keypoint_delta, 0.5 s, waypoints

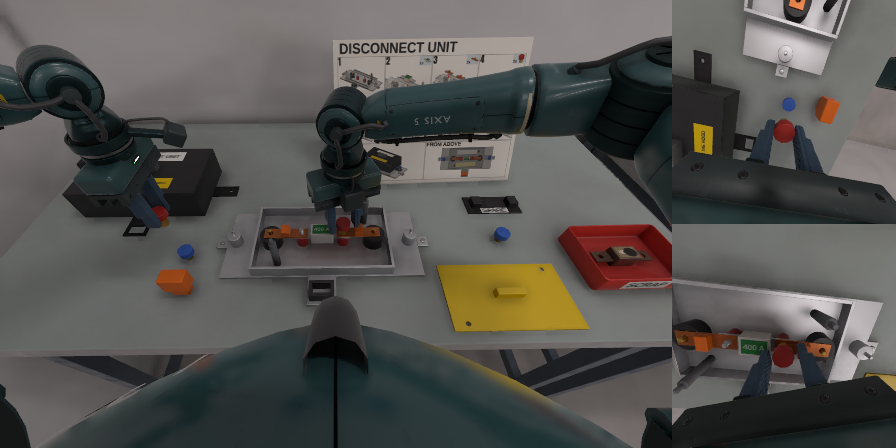R 14 400 338, 2 100 -1, 94 -2 35, 36. L -296 344 312, 0 100 0, 3 0 -100, 26. Base. Head 0 50. Camera 458, 0 77 64, 100 0 0

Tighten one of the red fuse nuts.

R500500500535500487464501513 L500500500500500509500500491 B500500500
